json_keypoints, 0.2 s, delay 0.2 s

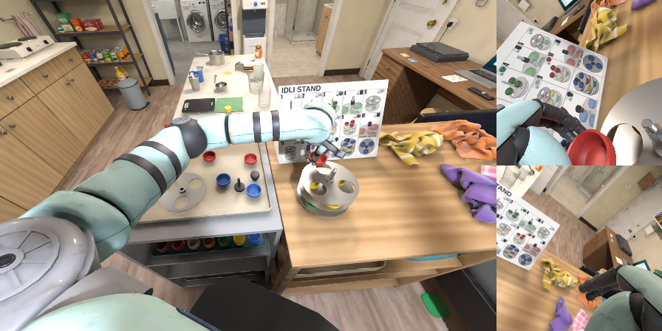R 393 -368 529, 0 0 -100, 100 0 0, 81, tips 13 -10 103, 18 89 104, 3 89 105. L 561 -18 154, -1 0 -100, -95 31 1, 49, tips 13 -9 105, 20 -71 106, 5 -71 105. Base. Head 22 45. Camera 101 28 577, 61 26 -74, 37 -93 -2
{"right": {"points": [393.0, -367.9, 649.3, 342.7, -367.8, 529.3, 443.3, -367.8, 529.3], "thumb": [12.6, -10.3, 103.3], "index": [17.8, 89.0, 104.3], "middle": [3.4, 89.5, 105.3]}, "left": {"points": [562.4, -18.4, 274.2, 528.5, -7.4, 154.5, 594.4, -28.8, 153.9], "thumb": [12.9, -9.3, 104.5], "index": [19.9, -71.1, 105.5], "middle": [5.4, -71.3, 104.8]}, "base": [0.0, 0.0, 0.000], "head": [0.378, 0.782]}

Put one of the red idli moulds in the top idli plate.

{"right": {"points": [392.9, -368.2, 649.3, 342.6, -368.0, 529.2, 443.2, -368.0, 529.3]}, "left": {"points": [564.6, -50.5, 269.4, 538.6, -42.4, 149.4, 590.3, -59.2, 149.3], "thumb": [12.7, -20.0, 103.5], "index": [19.3, -66.1, 105.5], "middle": [5.5, -65.7, 104.0]}, "base": [0.1, 0.0, 0.000]}
